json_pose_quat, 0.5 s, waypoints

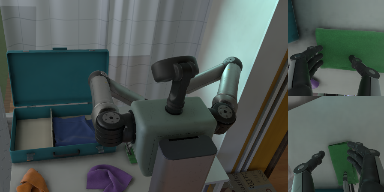R 379 -239 164, 10 -19 -98, -98 16 -14, 59, tips 0 -39 145, 23 38 147, 0 38 146, -23 38 147. L 386 -9 40, -1 1 -100, 0 -100 -1, 69, tips 0 44 145, 23 -43 147, 0 -42 146, -23 -42 147. Base. Camera -753 440 1320, 75 -29 -59, -27 -95 13
{"right": {"position": [0.379, -0.239, 0.164], "rotation": [0.023, 0.638, -0.762, 0.109], "gripper": 0.059, "thumb": [0.000, -0.039, 0.145], "index": [0.023, 0.038, 0.147], "middle": [0.000, 0.038, 0.146], "ring": [-0.023, 0.038, 0.147]}, "left": {"position": [0.386, -0.009, 0.040], "rotation": [0.006, -1.000, -0.001, 0.003], "gripper": 0.069, "thumb": [0.000, 0.044, 0.145], "index": [0.023, -0.043, 0.147], "middle": [0.000, -0.042, 0.146], "ring": [-0.023, -0.042, 0.147]}, "base": [0.000, 0.000, 0.000]}

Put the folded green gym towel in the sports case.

{"right": {"gripper": 0.060, "thumb": [0.000, -0.040, 0.145], "middle": [0.000, 0.039, 0.146]}, "left": {"position": [0.386, -0.008, 0.028], "rotation": [0.008, -1.000, -0.001, 0.000], "middle": [0.000, -0.043, 0.146], "ring": [-0.023, -0.043, 0.147]}}
